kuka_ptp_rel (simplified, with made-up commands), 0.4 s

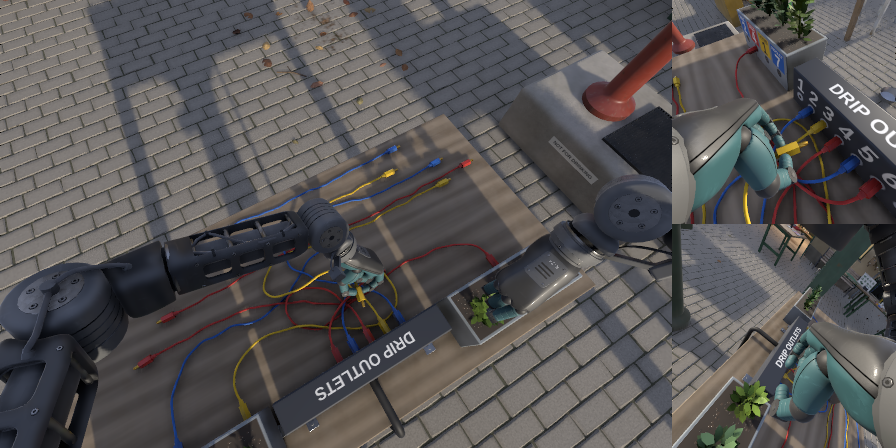R joints 60 98 -76 134 119 -71 -88, 260 -301 253, 1 -1 -100, -43 91 -1, 15, tips 17 26 106, 17 68 108, 6 43 74, -10 40 66. L joints 66 13 -98 85 92 -59 -7, 347 -84 90, -42 25 -87, -7 95 30, 4, tips 19 -33 106, 18 -59 108, 7 -45 62, -10 -44 55. Torso joints 453. Base. Camera 217 -11 793, 39 -8 -92, -19 -98 0

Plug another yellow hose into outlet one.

R: GRIP(14.8)
L: PTP_REL {A1 -1.67, A2 -8.16, A3 -0.39, A4 -8.94, A5 -2.38, A6 1.73, A7 6.27}
L: GRIP(0.0)
L: SET_middle({middle_x 0.0, middle_y 0.0, middle_z 1.3})
